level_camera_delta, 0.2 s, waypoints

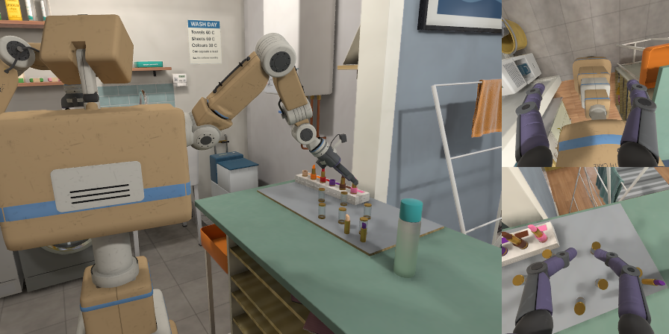R 322 362 1093, 70 70 12, 17 0 -99, 26, tips 0 -22 146, 0 21 146. L -610 216 1228, 0 100 0, 93 0 36, 126, tips 0 75 146, 0 -74 147. Base. Camera 501, -1 27 96, 100 2 0

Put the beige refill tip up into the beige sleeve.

R472500423499535501501t500500500i500500500 L500500501500500500500 B500500501
